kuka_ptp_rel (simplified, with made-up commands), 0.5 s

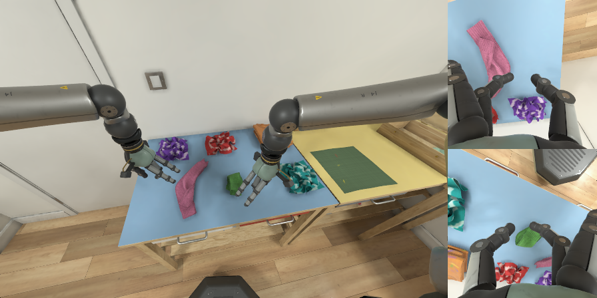R joints 117 34 -117 121 -70 14 48, 451 -154 925, 0 0 -100, -59 81 0, 24, tips 0 -22 145, 23 102 129, 0 20 147, -23 102 129. L joints 121 48 -121 113 -76 16 54, 492 271 946, 0 0 -100, 13 99 0, 29, tips 0 24 145, 23 -101 131, 0 -23 147, -23 -103 129. Torso joints 682. Base. Camera 138 -1 1414, 73 -2 -69, -3 -100 0

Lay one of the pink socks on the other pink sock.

R: PTP_REL {A1 -0.01, A2 -0.03, A3 0.00, A4 -0.05, A5 0.00, A6 0.01, A7 -0.01}
R: GRIP(24.5)
L: PTP_REL {A1 0.24, A2 1.98, A3 0.40, A4 2.04, A5 -1.27, A6 -0.63, A7 6.42}
L: GRIP(29.8)
